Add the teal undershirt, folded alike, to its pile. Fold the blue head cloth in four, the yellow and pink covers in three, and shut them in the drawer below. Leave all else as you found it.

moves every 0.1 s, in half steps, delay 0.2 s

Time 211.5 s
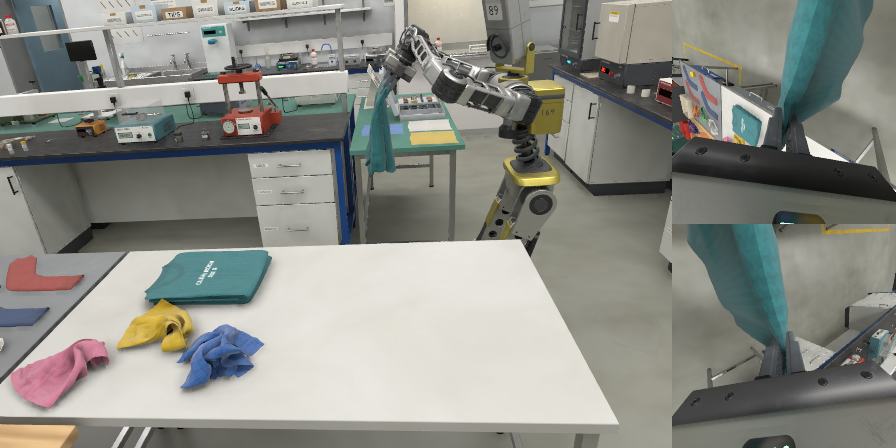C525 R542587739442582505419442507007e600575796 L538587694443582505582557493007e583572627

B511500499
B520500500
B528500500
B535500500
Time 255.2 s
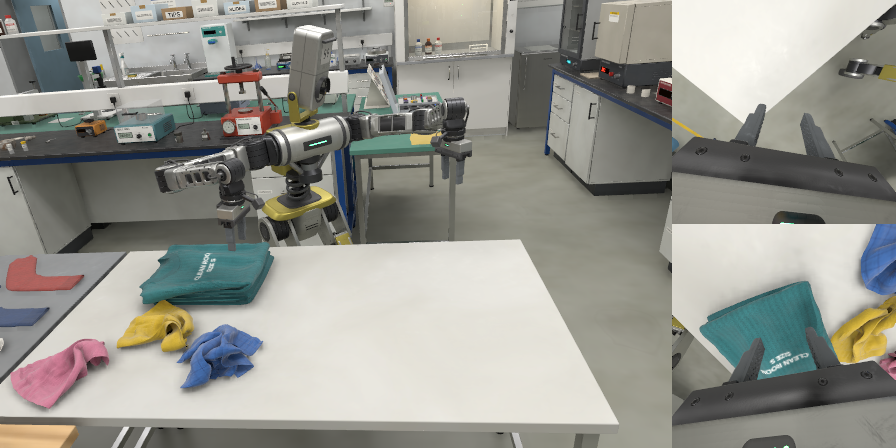C525 R415657553488599502480499402059e367617598 L580638598499600500451500587050e571608666

R434508463497468516500
R436508463497468514500
R436508463497468514500
R436508463497468516497
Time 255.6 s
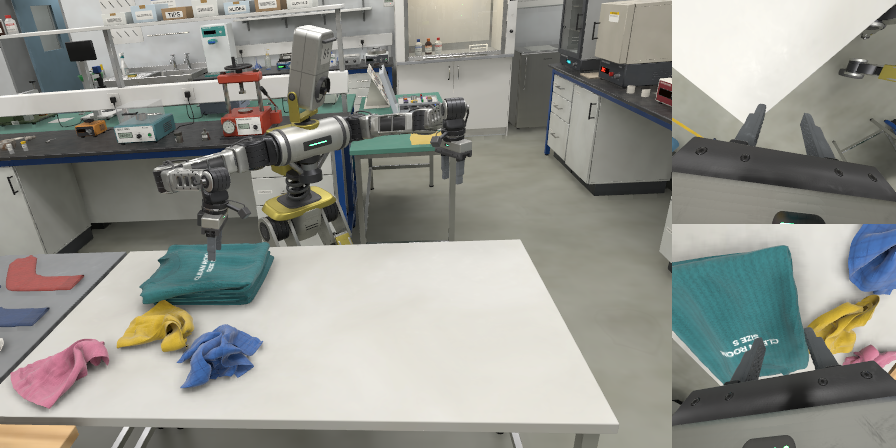C525 R402659546479598497501497400056e365618599 L579638598499600500451500587050e571608666

R436508461497468516500
R437508459499468516500
R435510459499468516500
R433510458497468514500
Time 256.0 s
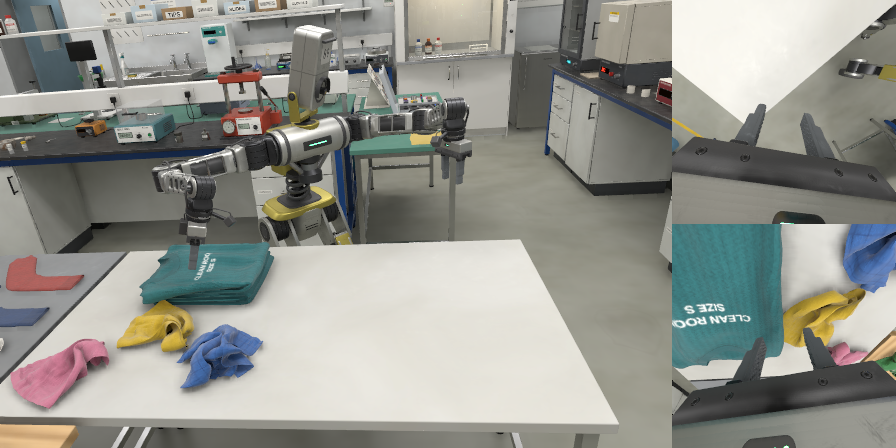C525 R386661537469594488528497404053e363618602 L580638598499600500451500587050e571608666

R431512458495470513500
R431512456491470515497
R430514454489470514500
R428518453487472514500e489508516 Le500500498
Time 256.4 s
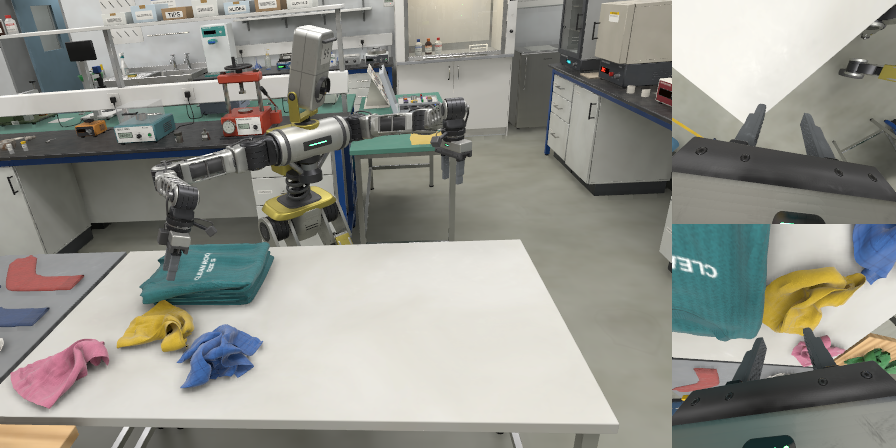C525 R374663529464591480547499412053e362619604 L579638598499600500451500587050e571608666

R426520453487472514500e491510517
R428520451487472514500
R426522451487472514500
R426522451486472511500
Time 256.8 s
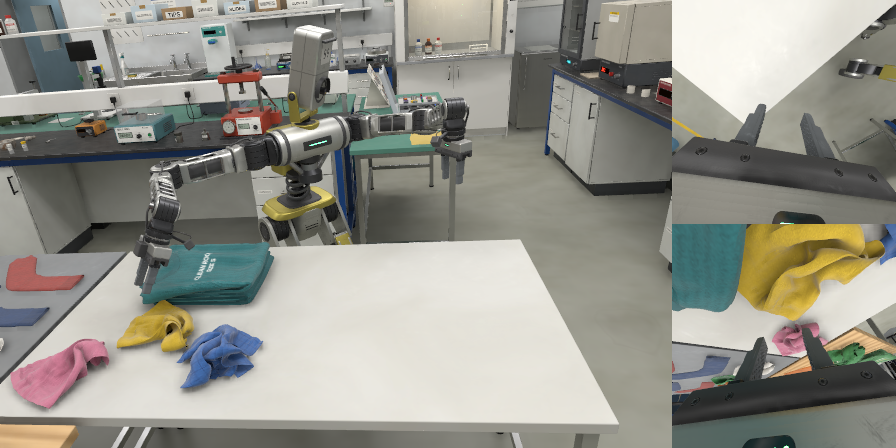C525 R358667518460585465565498424050e360620607 L580638598499600500451500587050e571608666

R431522456488476512500
R443520460490478510500
R459516468491482506500
R470510478493488505500
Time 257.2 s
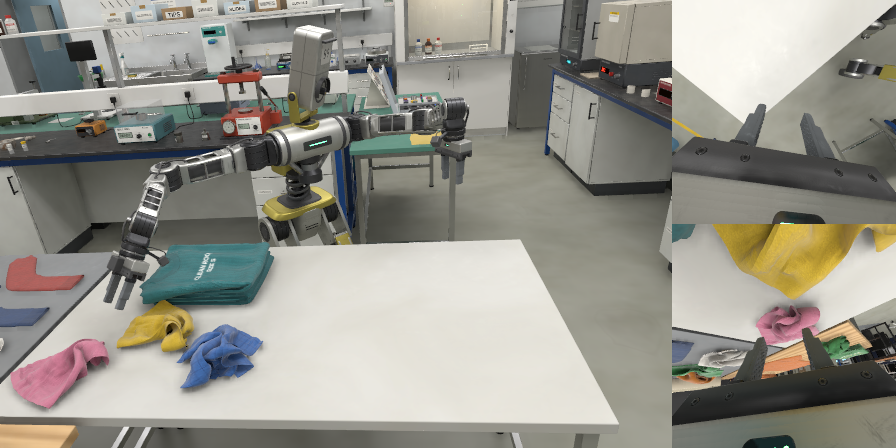C525 R342671508461577450578499438050e359620608 L579638598499600500451500587050e571608666

R486504489
R496502497
hold
hold
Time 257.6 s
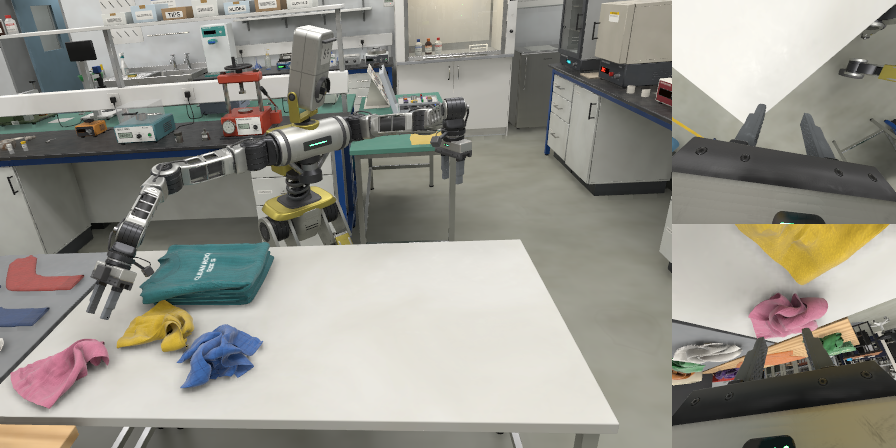C525 R335674503463573443584500446050e361620606 L580638598499600500451500587050e571608666

hold
hold
R502502500
hold
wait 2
